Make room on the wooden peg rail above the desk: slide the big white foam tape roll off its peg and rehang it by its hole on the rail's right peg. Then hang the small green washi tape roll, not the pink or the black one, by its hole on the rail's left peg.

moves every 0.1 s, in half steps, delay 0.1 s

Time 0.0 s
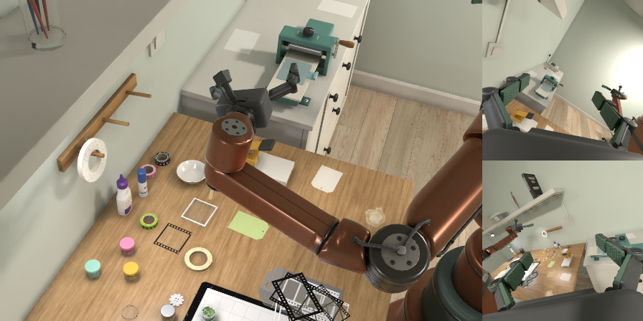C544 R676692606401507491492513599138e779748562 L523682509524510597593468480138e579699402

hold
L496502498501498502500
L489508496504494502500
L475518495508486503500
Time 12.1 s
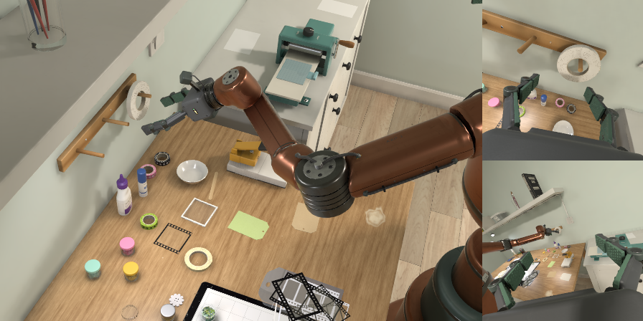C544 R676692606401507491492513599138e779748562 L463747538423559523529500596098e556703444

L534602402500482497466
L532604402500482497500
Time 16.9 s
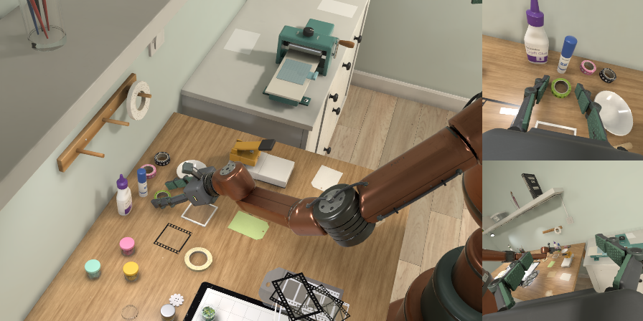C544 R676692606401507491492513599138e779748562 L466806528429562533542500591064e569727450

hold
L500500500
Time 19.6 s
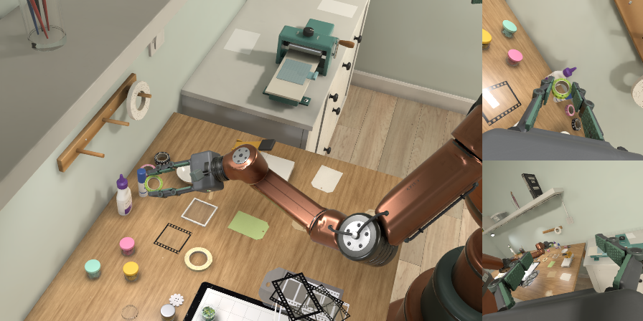C544 R676692606401507491492513599138e779748562 L462774511412547512480442579043e583738442

L484420451551444501500
L481420453550444500500
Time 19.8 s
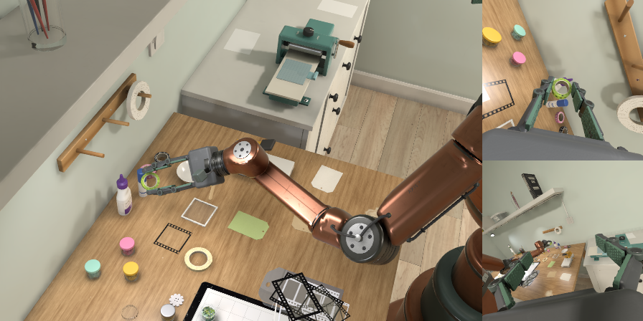C544 R676692606401507491492513599138e779748562 L461768507411546505469432566043e585740445

L481422456548444501500
L479424460550444500500
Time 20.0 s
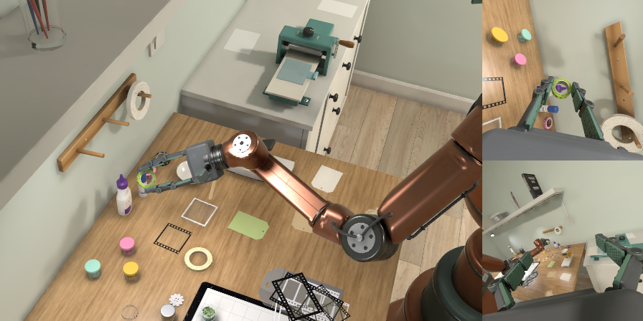C544 R676692605401507491492513599138e779748562 L459762504411545498460424552043e585742449

L477426461550444500500
L477430464550444500500
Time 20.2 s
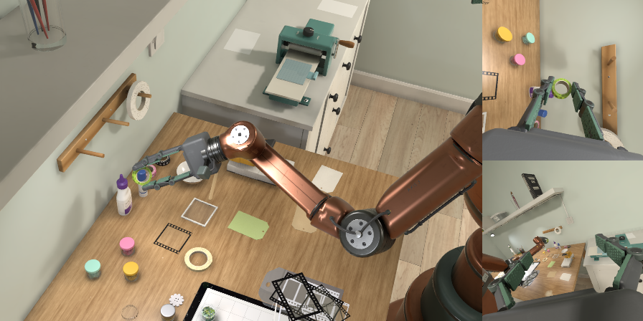C544 R676692606401507491492513599138e779748562 L458756501412546492454418535043e584742454

L477430464550444500500
L475434468550444500500
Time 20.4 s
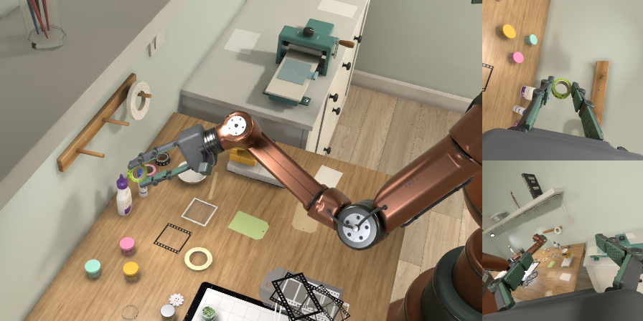C544 R676692606401507492493513599138e779748562 L456751498413548485450415516043e583742460

L477436470551444501500
L477440473550444500500
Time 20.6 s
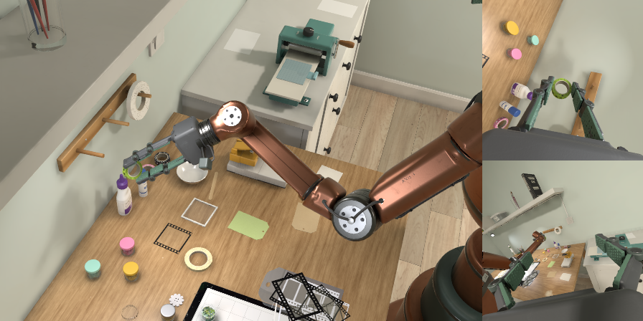C544 R676692606401507492493513599138e779748562 L454746496416550479449414497043e580741466

L476442475550444500500
L476448478548446501500
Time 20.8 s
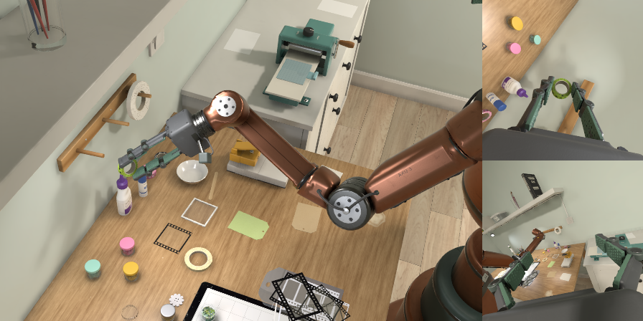C544 R676692606401507492493513599138e779748562 L452742494420554474451416479043e577738473

L479452481548446501500
L481458484543452500500
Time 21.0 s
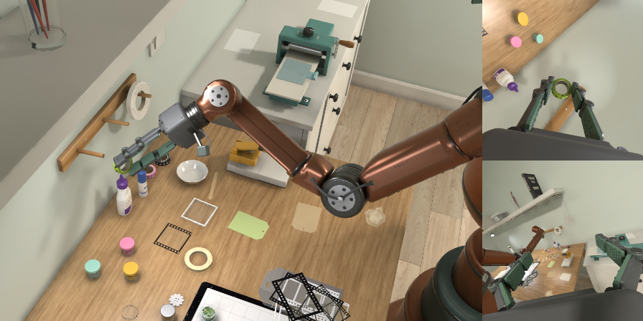C544 R676692606401507492493513599138e779748562 L450738492424557470455420461043e574735479

L484464487537458500500
L489472491528468499500
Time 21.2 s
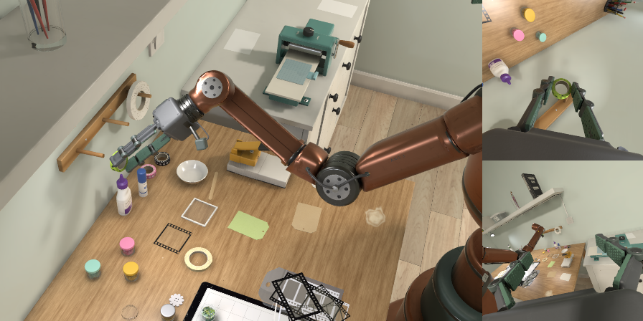C544 R676692606401507492493513599138e779748562 L449735491427561467461425447043e571731484

L492482494520478499500
L496490495
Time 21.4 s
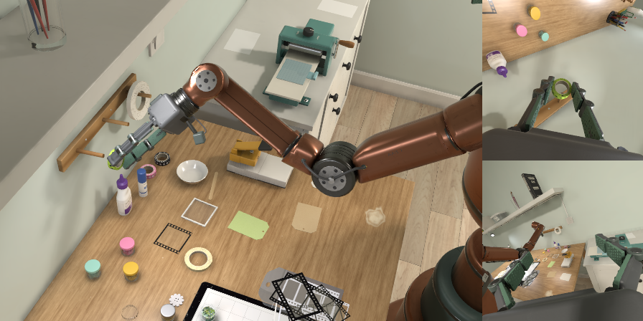C544 R676692606401507492493513599138e779748562 L448733490430563466465428440043e569728487

L497494497506494500500
hold
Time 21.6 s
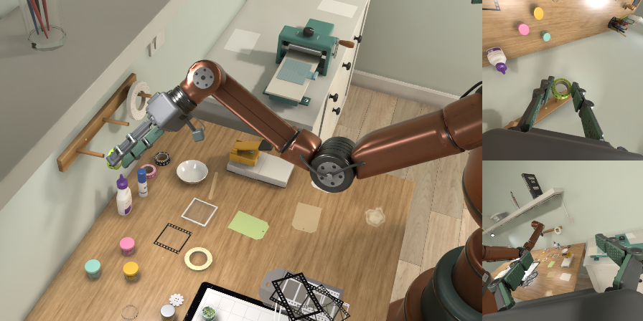C544 R676692606401507491492513599138e779748562 L448733490431564466466430437043e569727487

L500498500
hold
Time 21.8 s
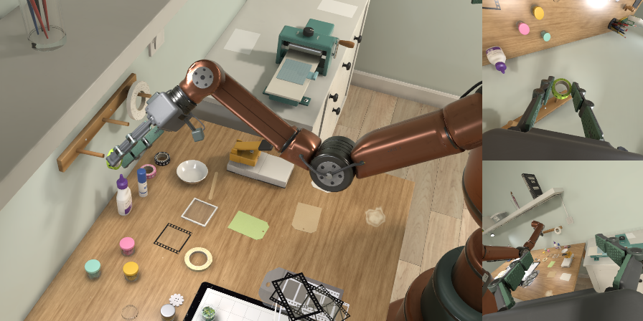C544 R676692606401507491492513599138e779748562 L448733490431564466467430437043e569727487

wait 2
L494500502
L484502506
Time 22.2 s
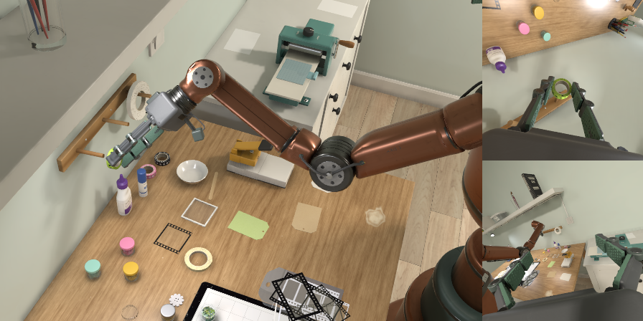C544 R676692606401507491492513599138e779748562 L447733490431564466467430437043e569727488

L466504513
L449508520
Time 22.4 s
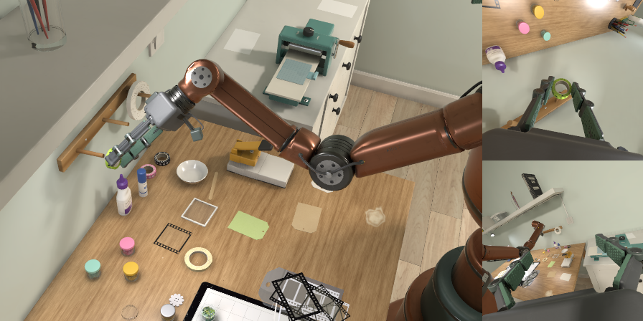C544 R676692606401507491492513599138e779748562 L446733491431564466467430437043e568726488

L436512523
L431514525
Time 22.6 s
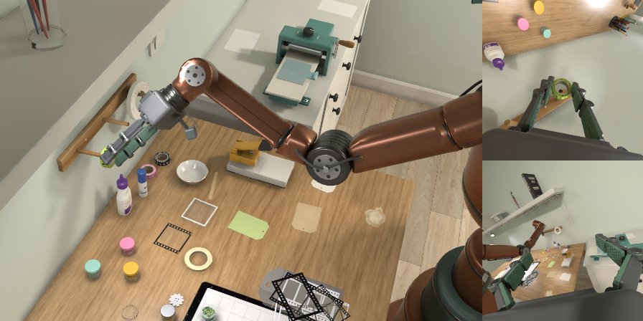C544 R676692606401507492492513599138e779748562 L441734493431564465467430437043e565722490

L439516521
L452516518
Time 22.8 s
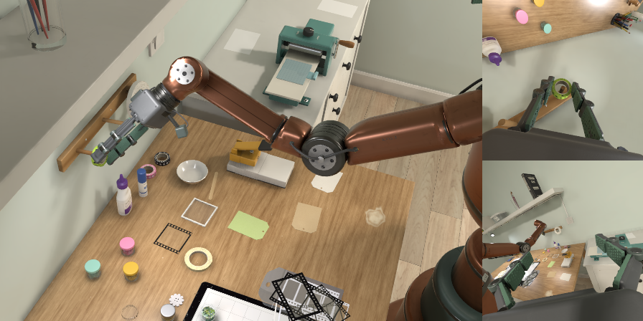C544 R676692606401507492493513599138e779748562 L436735494431564465467430437043e562716492

L468514512
L482510507
